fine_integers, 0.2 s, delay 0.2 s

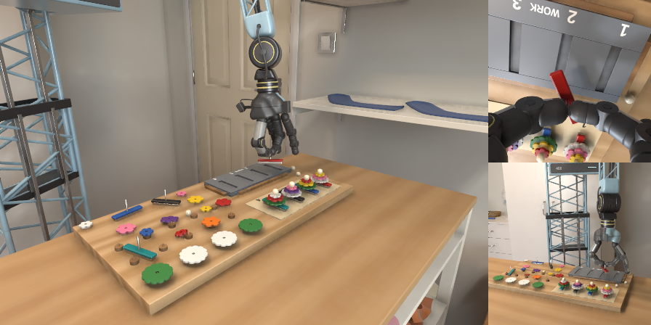R 700 113 91, 8 -6 -99, 30 95 -4, 0, tips 0 -14 157, 30 95 176, 0 9 159, -30 95 176. Camera 895 -757 373, -28 90 -32, 95 30 -1
70032,11315,9104,4618,30147,-758,0,0,-1369,15736,3034,9485,17604,0,932,15931,-3034,9485,17604

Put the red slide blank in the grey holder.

70075,14497,8615,8878,29011,-1130,0,0,-1171,15573,3034,9417,17645,0,509,15690,-3034,9418,17645
